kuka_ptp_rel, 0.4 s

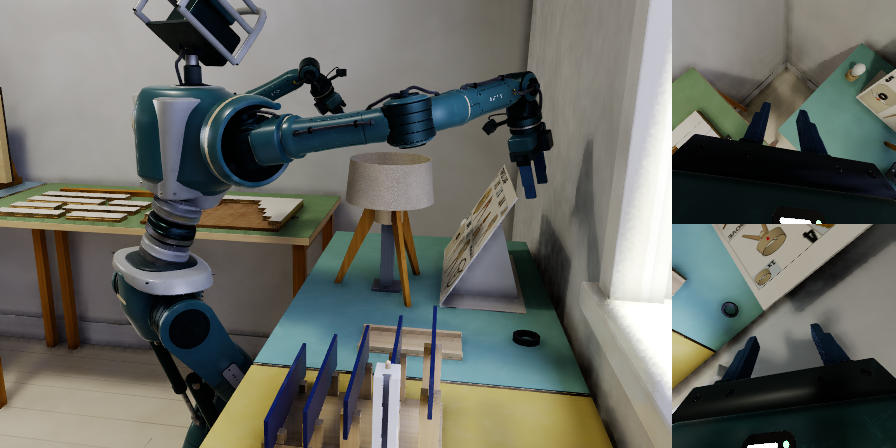R joints 110 59 -102 65 90 -83 75, 573 -496 294, 27 -10 -96, 90 37 22, 72. L joints 83 43 -58 91 -121 88 25, 621 252 348, 63 -1 -78, -19 -97 -15, 38. Torso joints 395. Base. Camera -495 -1278 553, 56 79 -27, 82 -58 1

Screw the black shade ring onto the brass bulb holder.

R: PTP_REL {A1 -7.79, A2 8.13, A3 -0.23, A4 1.50, A5 1.45, A6 3.01, A7 -18.72}
